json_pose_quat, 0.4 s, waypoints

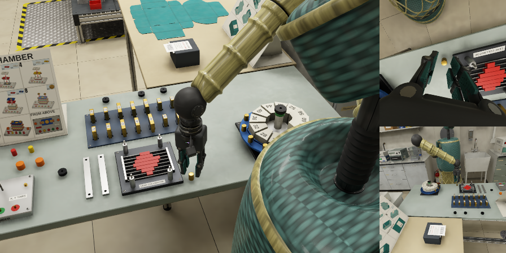R 538 -21 68, -1 -1 -100, 74 67 -2, 31. Base. Camera -159 391 899, 66 -39 -64, -51 -86 -1
{"arm": {"position": [0.538, -0.021, 0.068], "rotation": [0.004, -0.404, -0.915, 0.007], "gripper": 0.031}, "base": [0.000, 0.000, 0.000]}

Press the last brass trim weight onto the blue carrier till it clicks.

{"arm": {"position": [0.539, -0.015, 0.062], "rotation": [0.001, -0.402, -0.916, 0.003]}}
